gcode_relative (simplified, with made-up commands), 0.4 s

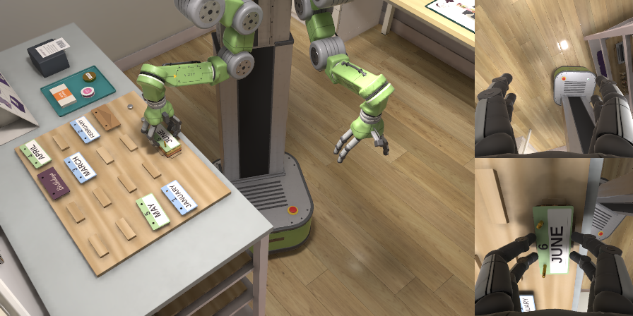R 152 -365 54, 0 0 -100, -45 89 0, 54, tips 18 -35 146, 18 35 147, -18 35 147, -18 -35 147. L 394 235 98, 0 0 -100, 0 -100 0, 126, tips 18 74 147, 18 -74 147, -18 -74 147, -18 74 147. Base. Camera 1338 -324 1285, -64 11 -76, 20 98 -2

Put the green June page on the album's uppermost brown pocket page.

T1 G91 G1 X0.0 Y0.0 Z0.0 A0.0 B0.0 C0.0 S57.2
T1 M100 (thumb) 0.0 -4.1 -0.2
T1 M100 (index) 0.0 4.5 0.5
T1 M100 (middle) 0.0 5.0 0.3
T1 M100 (ring) 0.0 -4.2 0.3
